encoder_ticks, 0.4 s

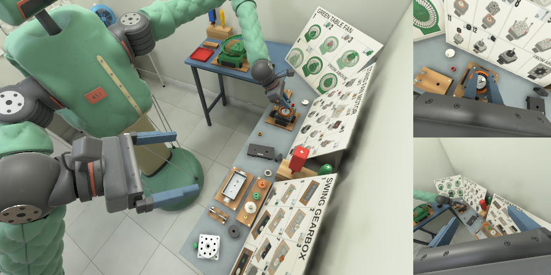R joints 59 34 -27 123 -100 78 6, 694 -62 524, 38 79 -48, 90 -43 0, 110. L joints 78 85 -100 127 -142 62 80, 641 523 112, 55 21 -81, 36 -93 0, 20. Torso joints 707. Camera 880 -112 824, -49 32 -81, 73 65 -18
2716,2432,1741,3448,913,2940,2112,110,2940,3018,913,3490,438,2754,2953,20,707

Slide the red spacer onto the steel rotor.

2717,2433,1742,3448,913,2940,2112,110,2948,3034,927,3516,454,2773,2943,20,707
